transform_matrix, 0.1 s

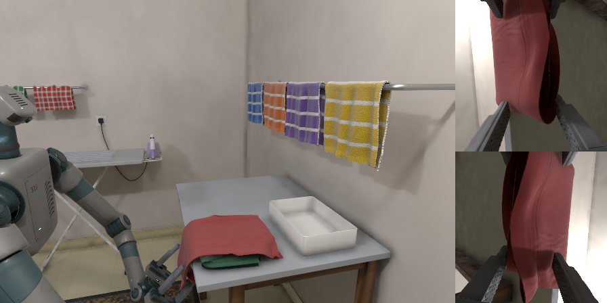R 585 -71 707, 72 9 69, -68 -9 72, 66. L 578 73 702, 71 -9 69, 69 -8 -72, 66. Base. Camera 515 -966 1392, 23 94 -24, 97 -24 0
right matrix: -0.127 -0.685 0.717 0.585 0.992 -0.090 0.091 -0.071 0.002 0.723 0.691 0.707; gripper: 0.066
left matrix: -0.117 0.691 0.714 0.578 -0.993 -0.077 -0.088 0.073 -0.006 -0.719 0.695 0.702; gripper: 0.066
base: 0.000 0.000 0.000

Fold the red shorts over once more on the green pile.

right matrix: -0.125 -0.684 0.719 0.581 0.992 -0.088 0.089 -0.071 0.002 0.724 0.689 0.703; gripper: 0.056
left matrix: -0.117 0.690 0.714 0.576 -0.993 -0.077 -0.088 0.072 -0.006 -0.720 0.694 0.699; gripper: 0.056
